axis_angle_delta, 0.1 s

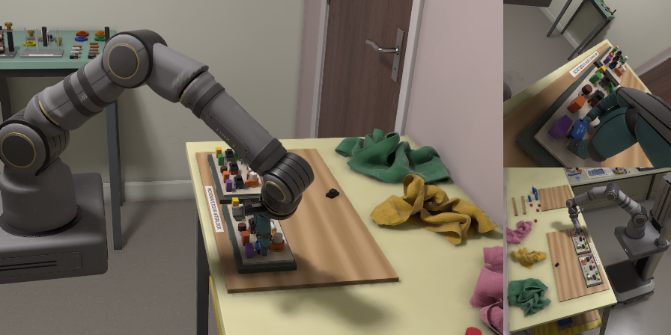R 452 -150 40, 0 0 -100, 6 100 0, 13, tips 12 21 104, 13 57 105, 6 38 53. Base. Camera 169 -1134 676, 23 88 -43, 97 -23 4

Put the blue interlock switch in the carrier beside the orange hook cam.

position: 0.0 0.0 0.0; gripper: 1.5; thumb: 0.0 -0.1 0.0; index: 0.0 0.1 0.0; middle: 0.0 0.0 0.0
base: 0.0 0.0 0.0
